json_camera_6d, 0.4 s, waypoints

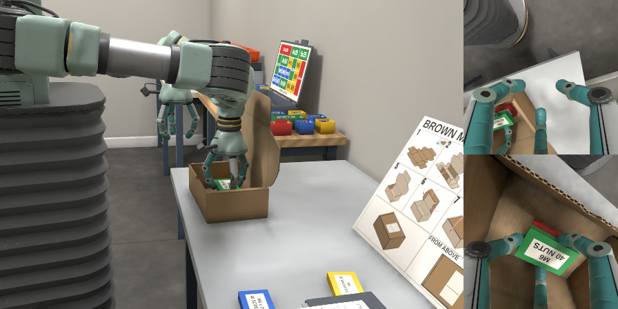R -10 80 1204, -2 96 29, -26 -28 92, 57, tips 0 -37 146, 31 19 146, -32 18 146. L -159 -61 1341, -2 96 29, -36 -28 89, 52, tips 0 34 146, 29 -17 147, -30 -17 146. Base. Camera 478, 2 -96 -29
{"right": {"position": [-0.010, 0.080, 1.204], "rotation": [-0.965, 0.054, -0.258, -0.262, -0.283, 0.922], "gripper": 0.057, "thumb": [0.000, -0.037, 0.146], "index": [0.031, 0.019, 0.146], "middle": [-0.032, 0.018, 0.146]}, "left": {"position": [-0.159, -0.061, 1.341], "rotation": [-0.931, 0.084, -0.356, -0.365, -0.276, 0.889], "gripper": 0.052, "thumb": [0.000, 0.034, 0.146], "index": [0.029, -0.017, 0.147], "middle": [-0.030, -0.017, 0.146]}, "base": [0.000, 0.000, 0.000]}

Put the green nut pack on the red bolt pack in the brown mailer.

{"right": {"position": [-0.011, 0.094, 1.208], "rotation": [-0.965, 0.056, -0.257, -0.262, -0.286, 0.922], "gripper": 0.043, "thumb": [0.000, -0.031, 0.145], "index": [0.019, 0.014, 0.142], "middle": [-0.020, 0.014, 0.143]}, "left": {"position": [-0.159, -0.062, 1.341], "rotation": [-0.931, 0.085, -0.355, -0.364, -0.278, 0.889], "gripper": 0.052, "thumb": [0.000, 0.033, 0.147], "index": [0.029, -0.017, 0.147], "middle": [-0.030, -0.016, 0.146]}, "base": [0.000, 0.000, 0.000]}
